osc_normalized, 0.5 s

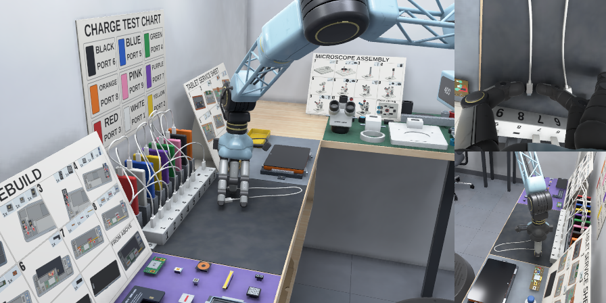R 710 -121 4, 4 5 -100, -5 100 5, 20, tips 0 -23 158, 30 125 157, 0 21 160, -30 125 157. Base. Camera 640 1054 574, 7 -93 -36, -100 -8 1

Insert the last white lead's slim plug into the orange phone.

[0.001, -0.002, -0.006, 0.000, 0.000, 0.000, 0.85, 0.000, 0.031, -0.001, 0.000, 0.000, 0.000, 0.000, -0.029, 0.002, 0.000, 0.000, 0.000, 0.000, 0.000, 0.000]
